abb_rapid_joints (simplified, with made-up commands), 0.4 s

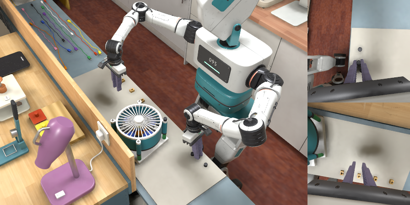R joints 104 66 -107 102 -85 85 -148, 451 -360 117, 0 0 -100, 5 -100 0, 26. L joints 100 31 -119 121 -92 80 9, 338 176 29, -4 25 -97, 98 19 0, 15. Torso joints 343. Base. Camera 1010 739 1272, -41 -56 -72, -81 58 1
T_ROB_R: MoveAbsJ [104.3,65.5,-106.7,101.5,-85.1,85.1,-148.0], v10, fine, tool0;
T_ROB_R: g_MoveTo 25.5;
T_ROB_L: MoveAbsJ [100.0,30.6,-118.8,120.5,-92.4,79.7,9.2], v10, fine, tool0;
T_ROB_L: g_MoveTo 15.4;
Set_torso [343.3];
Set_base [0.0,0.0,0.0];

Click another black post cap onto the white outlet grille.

T_ROB_L: MoveAbsJ [100.6,30.9,-118.3,120.9,-91.7,80.2,9.0], v10, fine, tool0;
T_ROB_L: g_MoveTo 0.0;
Set_base [-0.2,0.0,0.0];
